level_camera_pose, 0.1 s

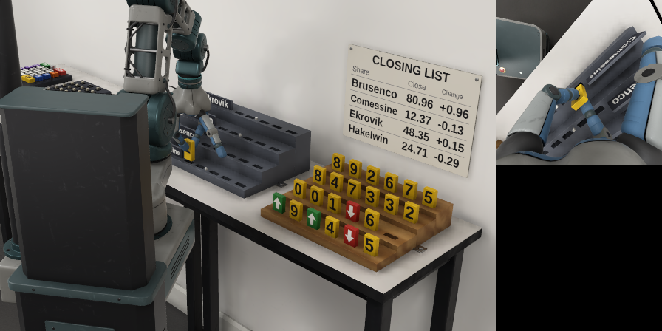R -148 731 1750, -3 100 4, 71 -1 70, 8, tips 0 -14 157, 124 0 138, 0 13 158, -124 0 138. Base. Camera 764, 0 41 91, 100 -1 0
R463683688497600504571499570008t500500500i500500500m500500500r500500500 B500500500

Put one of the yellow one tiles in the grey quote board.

R463684687497600505571499570000t500506497m500492496
